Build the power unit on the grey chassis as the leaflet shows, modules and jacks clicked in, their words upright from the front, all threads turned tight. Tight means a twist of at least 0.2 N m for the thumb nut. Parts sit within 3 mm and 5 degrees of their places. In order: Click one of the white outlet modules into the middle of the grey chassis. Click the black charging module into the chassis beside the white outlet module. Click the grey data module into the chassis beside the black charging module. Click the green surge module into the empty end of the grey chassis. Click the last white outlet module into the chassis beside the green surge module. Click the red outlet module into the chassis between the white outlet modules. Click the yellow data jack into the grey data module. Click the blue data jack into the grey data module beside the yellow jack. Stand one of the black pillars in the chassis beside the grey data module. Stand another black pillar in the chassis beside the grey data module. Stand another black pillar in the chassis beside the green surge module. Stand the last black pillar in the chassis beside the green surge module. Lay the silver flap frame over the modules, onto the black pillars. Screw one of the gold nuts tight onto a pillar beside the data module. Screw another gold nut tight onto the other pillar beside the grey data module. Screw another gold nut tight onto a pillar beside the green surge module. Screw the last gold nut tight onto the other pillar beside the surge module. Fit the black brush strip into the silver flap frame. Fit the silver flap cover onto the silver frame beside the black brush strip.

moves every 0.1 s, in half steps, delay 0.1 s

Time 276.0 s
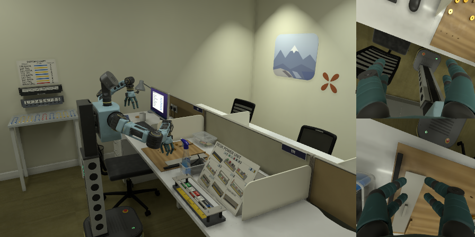C516 R476696714496600505428493569033t519475631i519525631m481525631r481475631e462642636 L394631813500600501572501430112t519566631i519434631m481434631r481566631e329611832

R535498557
R524500534
hold
R506500504
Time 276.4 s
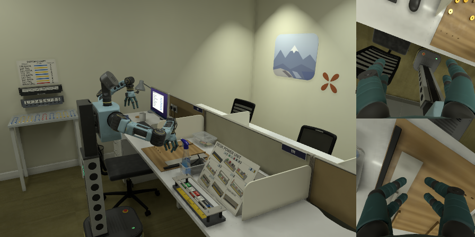C516 R481696725495600505420494559033t519475631i519525631m481525631r481475631e465643648 L394631813500600501572500430112t519566631i519434631m481434631r481566631e329611832

hold
hold
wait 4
R500500496
hold
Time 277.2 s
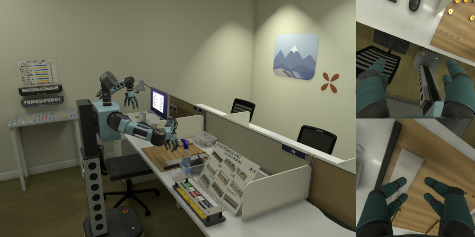C516 R482696725496600505420494559033t519475631i519525631m481525631r481475631e466643648 L394631813500600501572500430112t519566631i519434631m481434631r481566631e329611832

hold
hold
hold
B501499503
B503497511
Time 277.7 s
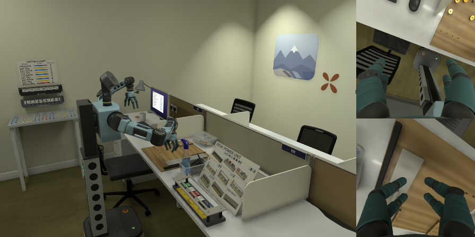C516 R483696725496600505420494559033t519475631i519525631m481525631r481475631e465643648 L394631813500600501572500430112t519566631i519434631m481434631r481566631e329611832

B506494524
B509491537
B513488549
B516486559
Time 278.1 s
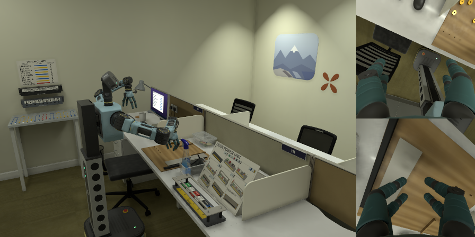C516 R484696733496600505415494553033t519475631i519525631m481525631r481475631e472643653 L390631814500600501577500436112t519566631i519434631m481434631r481566631e325611829

B518484568
B520483575
B521482579
B522481582
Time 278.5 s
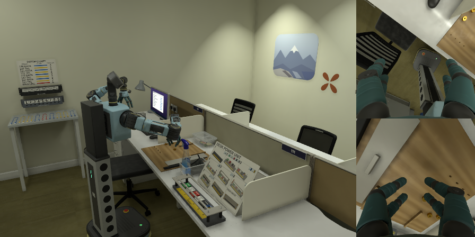C516 R487696755495600504407494535033t519475631i519525631m481525631r481475631e489643673 L378631816500600501588500452112t519566631i519434631m481434631r481566631e312611818

B522481582
B521481580
B520483575
B518484568
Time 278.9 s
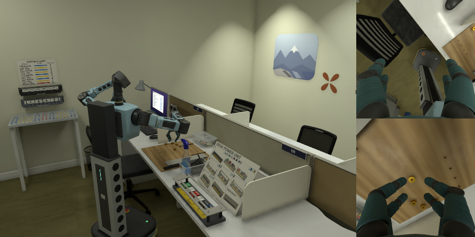C516 R484697780494600503401494513033t519475631i519525631m481525631r481475631e505643701 L364631815500600500596500474112t519566631i519434631m481434631r481566631e299611802

B516486560
B513488550
B510491539
B506494526
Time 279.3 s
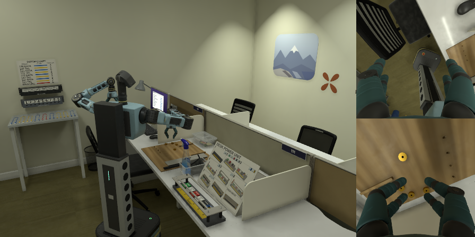C516 R478696797494600502400494497033t519475631i519525631m481525631r481475631e512643724 L355631812500600500599500490112t519566631i519434631m481434631r481566631e292611788

B503497512
hold
hold
hold
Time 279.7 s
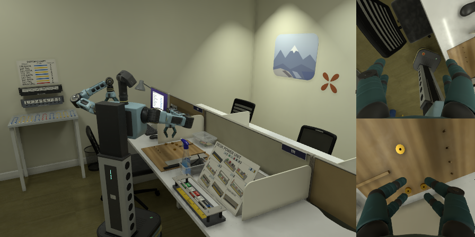C516 R477696800494600502400494494033t519475631i519525631m481525631r481475631e513643730 L352631811500600501600500493112t519566631i519434631m481434631r481566631e290611783

hold
R503502514
R506502532499500498500
R511506556499500496500
R514510576500500494500
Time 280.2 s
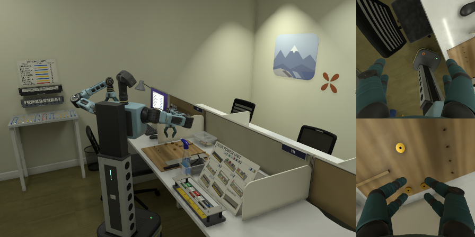C516 R477697802494600501400494494033t519475631i519525631m481525631r481475631e513643732 L353631811500600500600500493112t519566631i519434631m481434631r481566631e291611784

R518522590499500492500
R519532593501500491500
R515546578501500491500
R511554556502500493500
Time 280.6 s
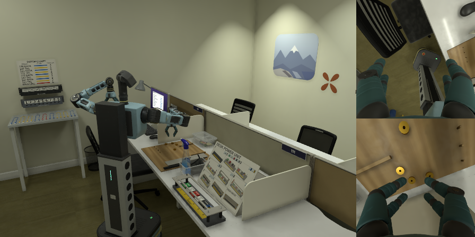C516 R480700815497600500400497494033t519475631i519525631m481525631r481475631e505643742 L353631811500600501600500493112t519566631i519434631m481434631r481566631e291611784

R506554532
R503548514
R503532503
R502518499
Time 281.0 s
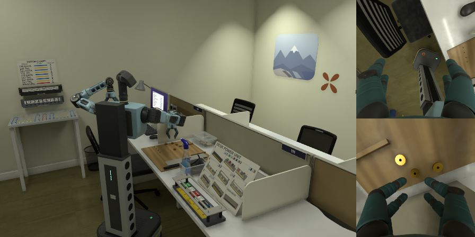C516 R481708822499600499400499494033t519475631i519525631m481525631r481475631e498645748 L352631811500600500600500493112t519566631i519434631m481434631r481566631e290611784

hold
hold
hold
hold
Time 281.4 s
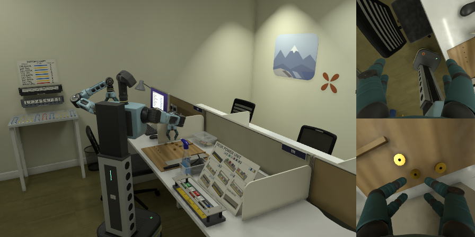C516 R481710822500600500400500494033t519475631i519525631m481525631r481475631e498646748 L352631811500600500600500493112t519566631i519434631m481434631r481566631e290611784

R501514497
R501530497
R500546496500498500500
R500552496
R502546495
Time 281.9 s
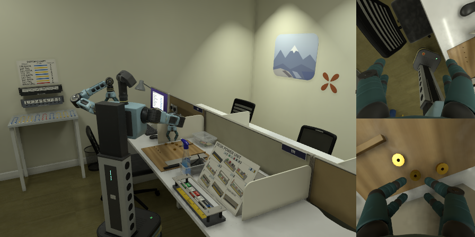C516 R481714823500600500400500494033t519475631i519525631m481525631r481475631e497648748 L352631811500600500600500493112t519566631i519434631m481434631r481566631e290611784

R501536497502498499500
R501522497
hold
hold
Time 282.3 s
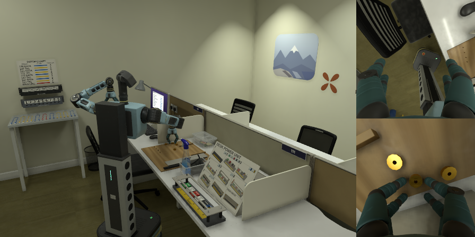C516 R481720822500600500400500493033t519475631i519525631m481525631r481475631e495650748 L352631811500600500600500493112t519566631i519434631m481434631r481566631e290611784

hold
R501506497500500500500
hold
Rt500505500i500495500m500494500r500505500
R501500497t500503500i500498500m500497499r500502500
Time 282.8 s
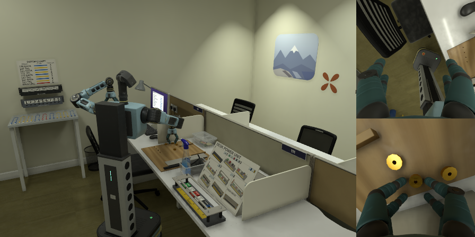C516 R481720822500600500400500492033t519475631i519525631m481525631r481475631e495650748 L352631811500600500600500493112t519566631i519434631m481434631r481566631e291611784

R501496497t500506498i500490498m500490497r500509498
Rt500512497i500482495m500484495r500515495
Rt500512496i500481494m500483494r500517494
Rt500510497i500485495m500487495r500514495
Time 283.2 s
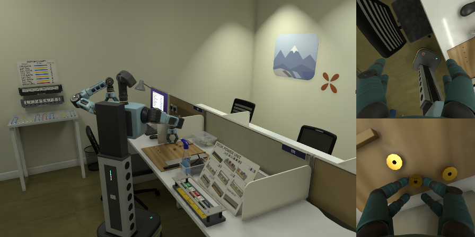C516 R481720822500600500400500492021t519481630i519518630m481516629r481483629e495650748 L353631811500600500600500493112t519566631i519434631m481434631r481566631e291611784

Rt500511497i500485495m500492497
Rr500505499
Rm500496499
Ri500484494
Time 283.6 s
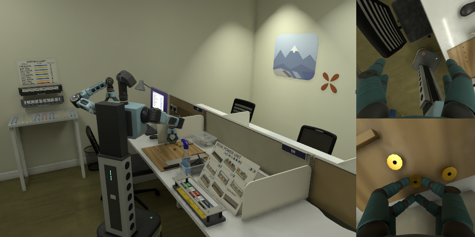C516 R481720822500600500400500492019t519483630i519517630m481506626r481493626e496650748 L352631811500600500600500493112t519566631i519434631m481434631r481566631e290611784

hold
R501494497
R501478497
R500456496
R499426492e523468498
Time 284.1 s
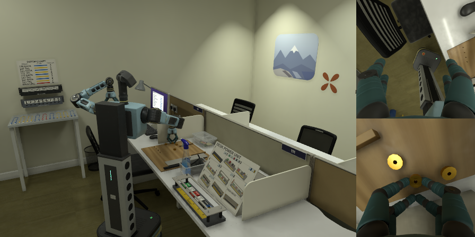C516 R481719822500600500400500492019t519483630i519518630m481506626r481493627e496650748 L352631811500600500600500493112t519566631i519434631m481434631r481566631e290611784

R498402484
R492390458
R488396430
R484422408
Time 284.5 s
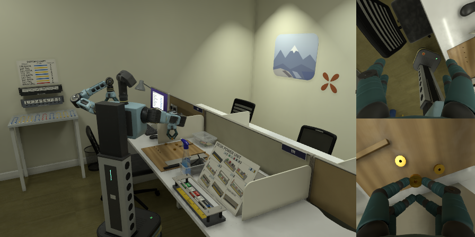C516 R481706821500600501400501492019t519483630i519518630m481506626r481493627e501645746 L352631811500600500600500493112t519566631i519434631m481434631r481566631e290611784

R483452401
R484478410
R487492428
R492498452
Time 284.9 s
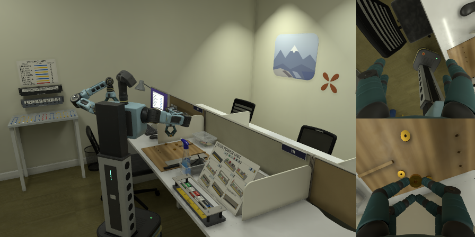C516 R478696807501600502400501492019t519483630i519518630m481506626r481493627e510643736 L353631811500600500600500493112t519566631i519434631m481434631r481566631e290611784

hold
hold
hold
hold
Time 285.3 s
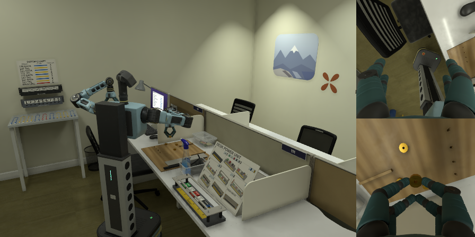C516 R477696801500600501400500492019t519483630i519518630m481506626r481493627e512643733 L353631811500600500600500493112t519566631i519434631m481434631r481566631e290611784

hold
B498497496
B494489484
B486478466
B479468449
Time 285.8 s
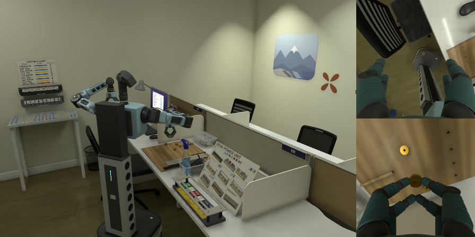C516 R479696799501600500400501494019t519483630i519518630m481506626r481493627e513643729 L354632811500600500600500491112t519566631i519434631m481434631r481566631e293611784

B473461437
B470456431
B470456431
B472459436
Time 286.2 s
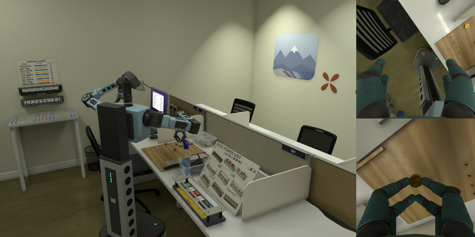C516 R503696767500600500401500511019t519483630i519518630m481506626r481493627e525643694 L382631799500600501597501475112t519566631i519434631m481434631r481566631e316611784

B477467446
B484476461
B492487479
hold
